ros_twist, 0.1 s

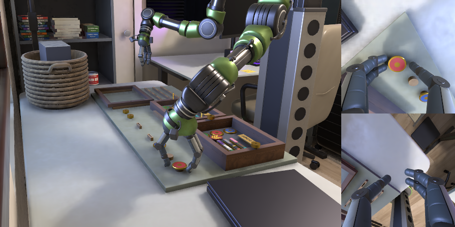R 404 -476 866, 0 0 -100, -64 -77 0, 29, tips 0 -24 146, 12 22 146, -12 23 147. L 612 462 775, 0 0 -100, 76 -65 0, 47, tips 0 32 145, 12 -32 147, -12 -32 147. Base. Camera 942 1192 1196, -36 -87 -33, -93 38 2

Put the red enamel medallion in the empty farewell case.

right_twist: {linear: {x: 0.000, y: 0.000, z: 0.000}, angular: {x: 0.00, y: 0.00, z: 0.00}}
right_gripper: {position: 0.029}
right_thumb: {thumb_x: 0.000, thumb_y: 0.000, thumb_z: 0.000}
right_index: {index_x: 0.000, index_y: 0.000, index_z: 0.000}
right_middle: {middle_x: 0.000, middle_y: 0.000, middle_z: 0.000}
left_twist: {linear: {x: 0.000, y: 0.000, z: 0.000}, angular: {x: 0.00, y: 0.00, z: 0.00}}
left_gripper: {position: 0.039}
left_thumb: {thumb_x: 0.000, thumb_y: -0.021, thumb_z: 0.000}
left_index: {index_x: 0.000, index_y: 0.025, index_z: 0.000}
left_middle: {middle_x: 0.000, middle_y: 0.025, middle_z: 0.000}
cmd_vel: {linear: {x: 0.000, y: 0.000}, angular: {z: 0.00}}
